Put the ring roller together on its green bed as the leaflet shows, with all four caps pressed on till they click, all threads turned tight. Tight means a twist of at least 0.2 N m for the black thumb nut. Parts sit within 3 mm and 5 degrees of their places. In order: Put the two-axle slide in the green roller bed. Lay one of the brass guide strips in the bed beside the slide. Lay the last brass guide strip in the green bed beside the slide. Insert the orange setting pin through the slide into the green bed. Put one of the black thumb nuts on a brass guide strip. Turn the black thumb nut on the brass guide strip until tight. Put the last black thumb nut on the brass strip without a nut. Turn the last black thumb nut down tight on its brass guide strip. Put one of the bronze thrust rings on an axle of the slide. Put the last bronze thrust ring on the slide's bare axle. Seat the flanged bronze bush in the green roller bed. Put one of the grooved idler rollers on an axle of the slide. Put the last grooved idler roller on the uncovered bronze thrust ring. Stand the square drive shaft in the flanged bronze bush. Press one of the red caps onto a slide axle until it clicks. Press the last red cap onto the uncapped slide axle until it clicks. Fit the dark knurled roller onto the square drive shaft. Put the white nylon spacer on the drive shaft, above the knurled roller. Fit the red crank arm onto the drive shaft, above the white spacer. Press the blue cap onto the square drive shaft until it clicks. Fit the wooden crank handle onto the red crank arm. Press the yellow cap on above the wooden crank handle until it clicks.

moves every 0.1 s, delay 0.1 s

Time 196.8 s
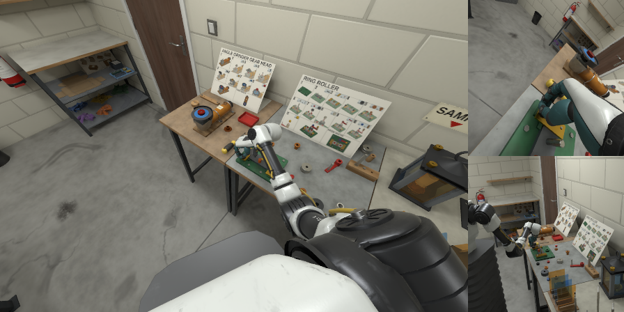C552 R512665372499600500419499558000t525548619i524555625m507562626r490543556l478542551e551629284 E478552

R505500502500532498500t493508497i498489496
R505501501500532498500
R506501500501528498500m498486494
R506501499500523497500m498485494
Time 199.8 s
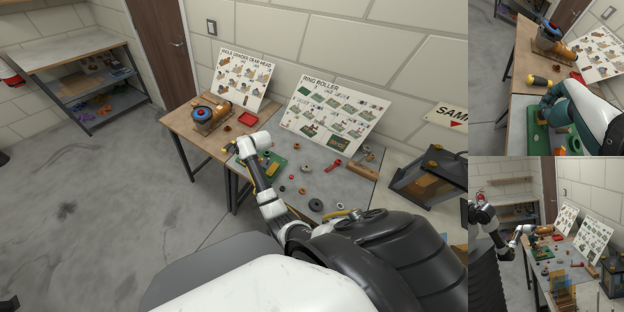C553 R510664374495600502461496592000t518548617i523554625m506548620r490543556l478542551e540632275 E478552

R507504496499500496500t497492502i500504501m500508503r500499502l501499502
R509506495498491495500t496479505i502515503m501516504r500498506l501498506
R507505496498471496500t496474505i501519502m501520504r500497506l501498507
R504505498499454498500t498479504m500520505r500499507l500499505
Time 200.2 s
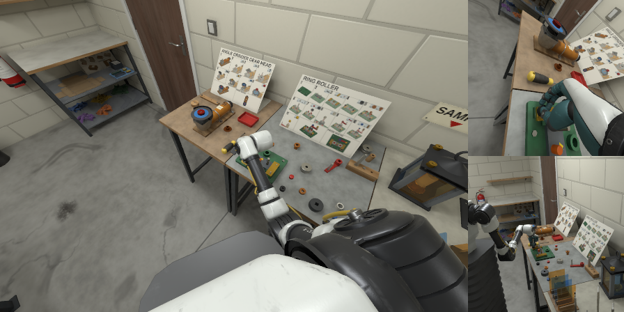C552 R513664373500600501440500580021t515528621i525570627m506558620r490540562l479539558e544632278 E478552

R502505499499447499500t499486503i500505499m500518505
R500504500499446500500t500497502i500500499m500519507r500500502l500500501
R498504501499446500500t500501501i500498499m500520507r500500501l500500501
R497504500498446500500t500503501m500522508
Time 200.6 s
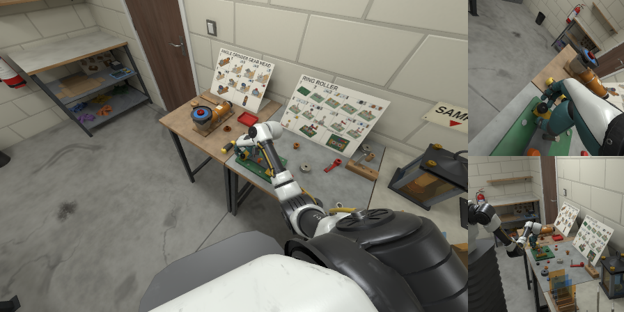C552 R513664374501600502402501520030t514521623i525571626m506561620r490540566l479539559e550624292 E478552

R497504499498447500500m501523509
R498505498498448500500i499499500m501524509
R498506496498451500500t500501500m501525508
R497506495498457500500t500501500m501526508
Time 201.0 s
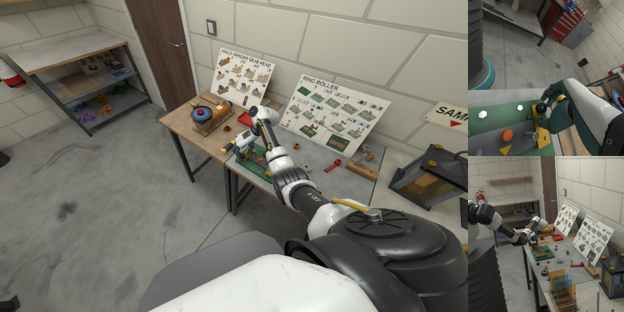C553 R514664374500600502408501460029t515523624i524570626m506563622r490540566l478539560e541611308 E478552

R497506495498467500500t500502500i500499499m502527508
R498506496498478499500m502527508
R499506495498489499500m502521505
R499497499m499488497
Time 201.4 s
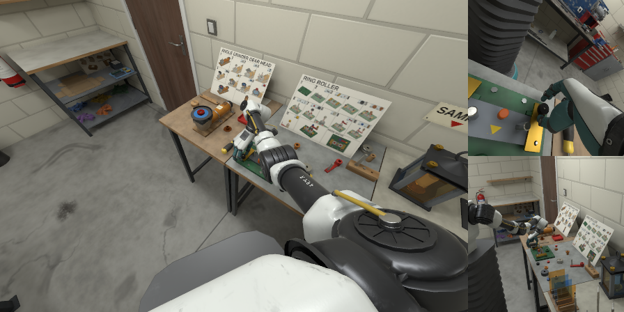C553 R513666373500600500426500433039t515525624i524569625m508589630r490540566l479539560e533600316 E478552

Rm499481496
Rm499485496
R500498498t500501500i500498500m500493498
Rt500503500i500496500m500494499
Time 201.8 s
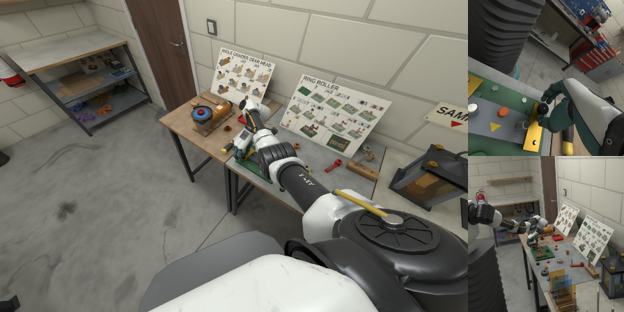C553 R513666373500600500426500432029t515525624i524569625m506570625r490540566l479539560e533600316 E478552

Rm500495500
Rt500503500i500496500m500495500
Rt500503500i500496500m500495500
Rt500503500i500496500m500495500
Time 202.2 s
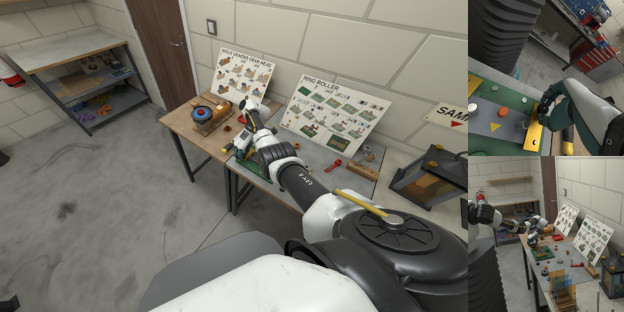C553 R513666373500600500426500432021t515528624i524564625m507564626r490540566l479539560e533600316 E478552

Rt500502500i500499500m500499500
Rt501511497i499496498m499495497r500500498l500500498
Rt502520494i498491497m499491496r500500497l501500497
Rt503523492i498490496m499490495r500500497
Rt503523492i498489496m500489495r500500497l501501497
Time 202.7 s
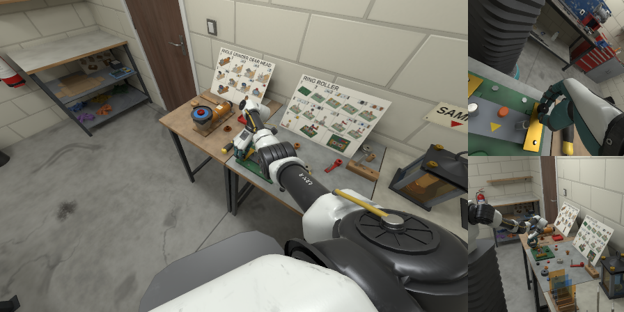C553 R513666373500600500426500432018t515530624i523563625m506563625r490540563l479539557e533600316 E478552

R499498497501506500500m500488495r500500497
R499498496501514500500r500500497l500500498
R500497496500521500500r500500497l500500498
R500498497500524500500
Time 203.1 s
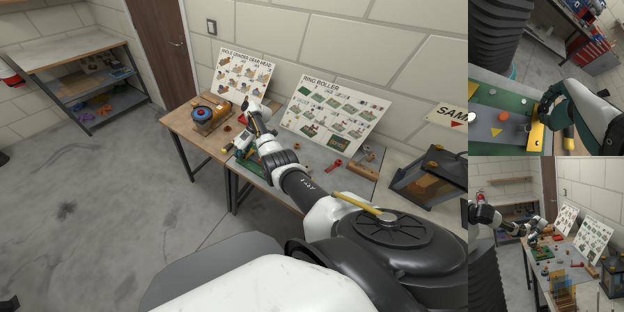C553 R513666373501600500417501445017t511530624i523562624m506563625r490540560l479540554e537607311 E478552

R499498498500527500500t507523492i499490497r500501497l500501498
R499498498500528500500
R499498498500523501500t511523492l500501498
R499498498500516501500
